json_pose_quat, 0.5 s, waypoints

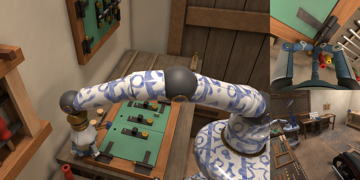R 593 213 836, -11 0 -99, -4 100 0, 5, tips 0 -14 132, 3 3 131, -10 7 131. Base. Camera 273 645 1557, 24 -73 -64, -95 -30 -1
{"arm": {"position": [0.593, 0.213, 0.836], "rotation": [0.055, 0.022, -0.998, -0.001], "gripper": 0.005, "thumb": [0.000, -0.014, 0.132], "index": [0.003, 0.003, 0.131], "middle": [-0.010, 0.007, 0.131]}, "base": [0.000, 0.000, 0.000]}

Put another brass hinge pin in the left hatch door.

{"arm": {"position": [0.589, 0.213, 0.835], "rotation": [0.056, 0.022, -0.998, 0.000], "gripper": 0.000, "thumb": [0.000, -0.012, 0.131], "index": [0.001, 0.000, 0.128], "middle": [-0.009, 0.005, 0.129]}}
